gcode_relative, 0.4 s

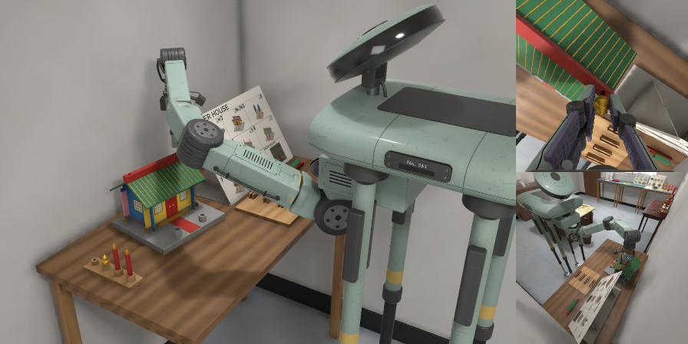R 785 -60 236, 0 0 -100, 56 -83 -1, 18. Base. Camera -272 1043 893, 51 -73 -45, -82 -57 -1

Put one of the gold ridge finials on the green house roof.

G91 G1 X1.3 Y-0.1 Z-2.0 A0.0 B0.0 C0.0 S14.4
